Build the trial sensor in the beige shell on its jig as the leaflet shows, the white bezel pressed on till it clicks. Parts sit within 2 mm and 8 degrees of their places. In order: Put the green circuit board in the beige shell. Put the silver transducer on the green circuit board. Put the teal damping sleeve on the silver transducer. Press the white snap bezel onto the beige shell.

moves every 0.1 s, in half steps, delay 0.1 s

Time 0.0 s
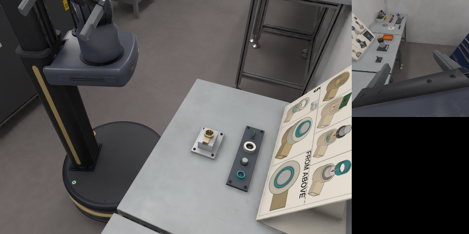C546 R440562374466539414408468522110e417510490

hold
R509506495503496501500
R520514487503492501500
R536526479505484502500
R553540473511474503500
R566548471513470503500
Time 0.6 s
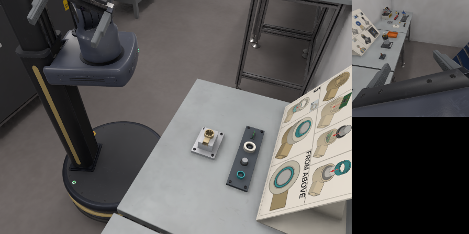C546 R446566370474542413407466512110e419509487

R573552472512468501500
R575556475512466501500
R576558481513464500500
R574556487513464500500
R574558491513464498500
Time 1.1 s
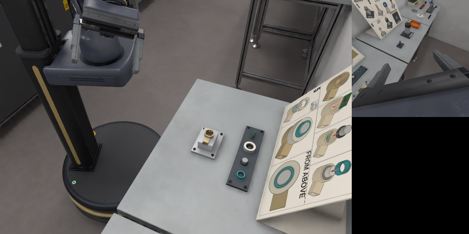C546 R468583364503553415410465475110e428507473

R574560496512464496500
R572560501512464496500
R572558508513466495500
R572558513512466494500
R569558516512466492500
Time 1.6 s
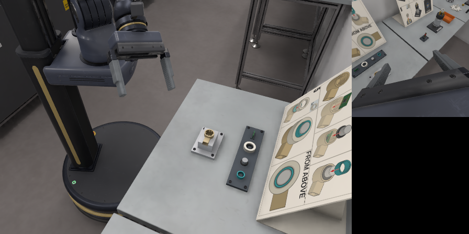C546 R488599364531562427422473444110e436508461

R567558522512466492500
R565554525511466490500
R563554531512466487500
R558548535512466487500
R558546538511468486500
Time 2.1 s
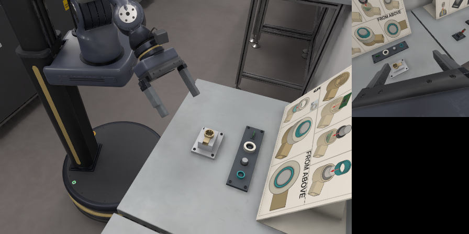C546 R506614372557564448442486420110e444511448

R551542539511470486500
R545538540511472486500
R534526532509478487500
R522516520506486490500
R511508512502492495500
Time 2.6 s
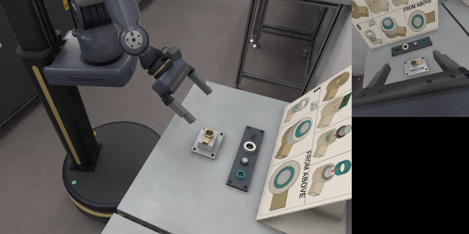C546 R517623380573560468460499408110e450516437

hold
hold
R503500501502500499460
R516510501501500502460
R532520502503500505460
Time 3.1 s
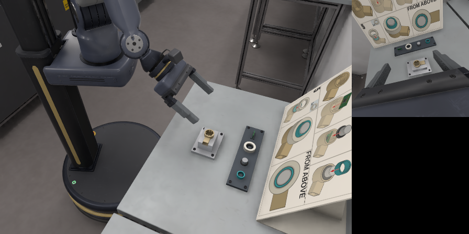C546 R518624381574560469461500408106e451517437

R556534500504500507460
R574544500505502509460
R586552501504502512460
R589552502504502512460
R589554502505502509500
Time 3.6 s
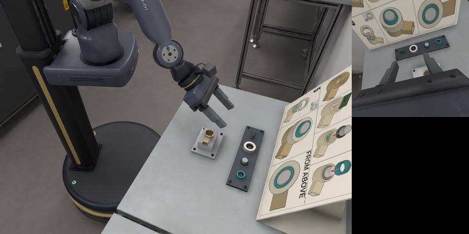C546 R539637381568568471460500408056e468526431

R586552501505500509500
R570542500503500510500
R552528500501502506500
R534516501502502504500
R519510502
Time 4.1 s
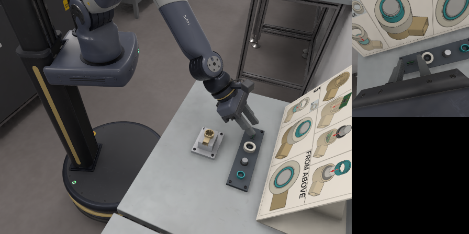C546 R557647382562573472459500409034e482536429

R506502499
hold
R498498501
hold
hold
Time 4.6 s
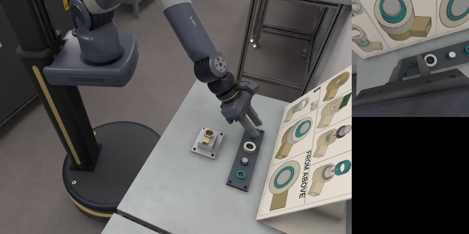C546 R558648382562573472459500409034e482537429

hold
hold
hold
R496498502
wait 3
R500506500
R502514499
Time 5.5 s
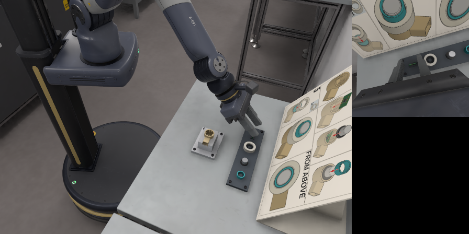C546 R558648382562573472459500409034e483537429

R500516500
R498512501
R498508501
R500504500
R500502500
